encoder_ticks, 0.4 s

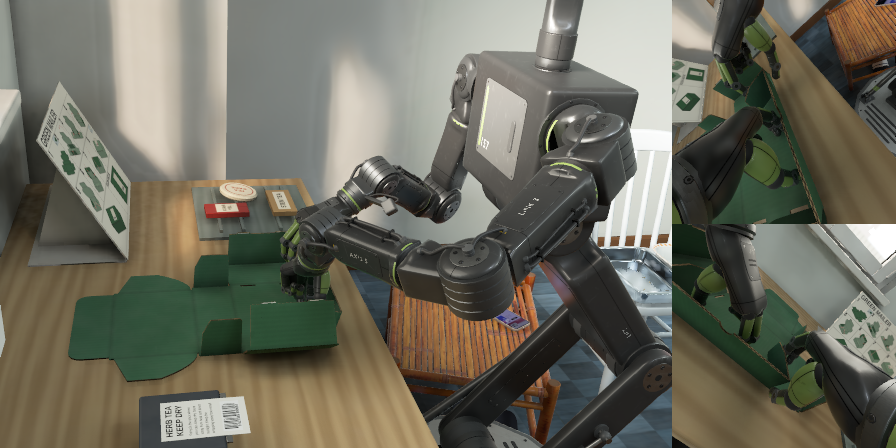R joints 2 17 -31 128 -7 -73 28, 417 -91 54, 26 5 -96, 95 17 26, 46, tips 15 16 124, 24 78 126, 6 77 126, -10 41 66, -21 39 59. L joints 64 33 -85 95 82 -55 -30, 431 43 22, 0 11 -99, -6 99 11, 64, tips 15 -8 124, 23 -87 125, 6 -87 125, -10 -40 66, -21 -39 59. Torso joints 394. Base. Camera 699 1161 739, -24 -87 -42, -97 23 7
2071,2241,1693,3504,1969,1215,2367,46,15,16,124,24,78,126,6,77,126,-10,41,66,-21,39,59,2773,2421,1084,3125,2978,1422,1707,64,15,-8,124,23,-87,125,6,-87,125,-10,-40,66,-21,-39,59,394,0,0,2048

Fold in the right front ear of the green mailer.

2078,2231,1687,3498,1963,1210,2366,20,15,28,124,24,63,126,6,62,126,-10,41,66,-21,39,59,2770,2408,1066,3108,2957,1413,1720,71,15,-8,124,24,-100,124,5,-87,127,-10,-40,66,-21,-39,59,393,0,0,2048
